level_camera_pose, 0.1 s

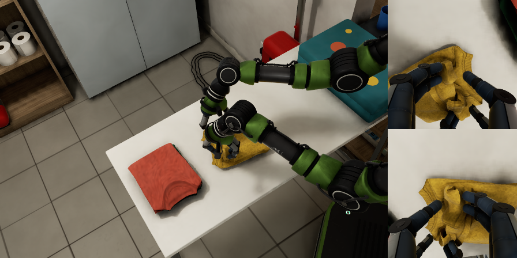R -42 1086 784, 6 100 -5, 89 -3 45, 33, tips 0 -25 145, 12 25 147, -12 24 146. L -30 1086 676, 5 100 6, -98 3 20, 33, tips 0 26 145, 12 -24 146, -12 -24 146. Base. Camera 1136, -9 81 58, 99 12 0
R489772446506600495589497545033t500500500i500500500m500500500 L493771419505600506402503520033t500500500i500500500m500500500 B500500500

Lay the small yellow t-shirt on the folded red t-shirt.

R489771446t500499500i500501499 L492771419505600506402503520032m500499500
